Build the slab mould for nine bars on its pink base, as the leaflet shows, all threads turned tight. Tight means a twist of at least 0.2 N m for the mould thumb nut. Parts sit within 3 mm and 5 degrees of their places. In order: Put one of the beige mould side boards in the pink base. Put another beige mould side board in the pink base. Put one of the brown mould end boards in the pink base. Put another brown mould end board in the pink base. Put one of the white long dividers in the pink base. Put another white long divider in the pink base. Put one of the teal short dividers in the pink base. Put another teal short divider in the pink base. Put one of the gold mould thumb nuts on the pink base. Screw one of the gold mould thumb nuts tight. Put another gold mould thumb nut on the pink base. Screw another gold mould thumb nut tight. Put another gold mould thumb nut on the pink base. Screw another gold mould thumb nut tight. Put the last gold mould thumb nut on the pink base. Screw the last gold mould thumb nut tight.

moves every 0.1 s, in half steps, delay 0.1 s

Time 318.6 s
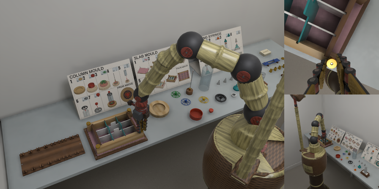C544 R501806495500600499560500580023e551647472

R504496501500596500500
R504496501500624500500
R504496501500630500500
R504496501500630500500
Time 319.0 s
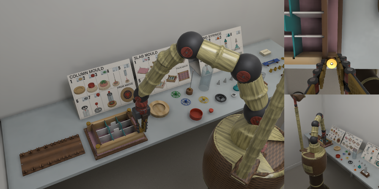C544 R501807495500600500597500526022e551647472

R504496501500630500500
R504496501500628500500
R502496501500628500500
R502496501498630500500
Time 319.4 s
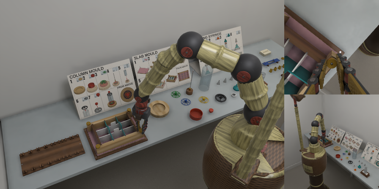C544 R501807495500600500581500441022e551647472

R502496501498630500500
R502496501498630500500
R502496501498630499500
R502496501498630500500
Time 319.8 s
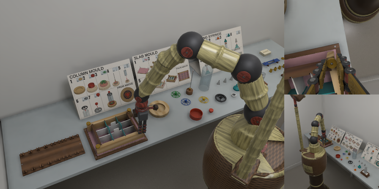C544 R501807495500600500515500401022e551647472

R504496501498630500500
R504496501500630500500
R502496501500630500500
R502496501498630500500
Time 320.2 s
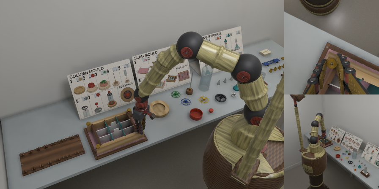C544 R501807495500600500432500427022e551647472

R502496501498628500500
R504496501500628500500
R504496501500630500500
R504496501500630500500
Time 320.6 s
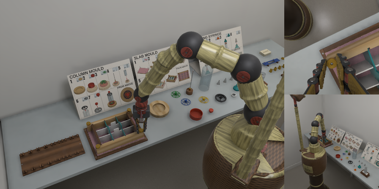C544 R501807495500600499400500507022e551647472

R504496501500630500500
R504496501500630500500
R504496501500630500500
R504496501500628500500
